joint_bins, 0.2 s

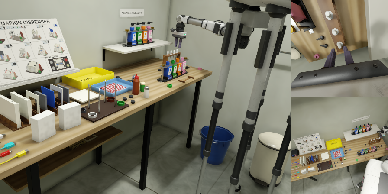R joints 22 92 -86 54 90 -94 93, 911 57 178, 0 1 -100, 88 48 1, 26. Torso joints 657. Base. Camera -1062 1085 581, 86 -34 -38, -33 -94 8

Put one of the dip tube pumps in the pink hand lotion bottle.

128 123 127 128 125 131 127 60 128 128 128 128
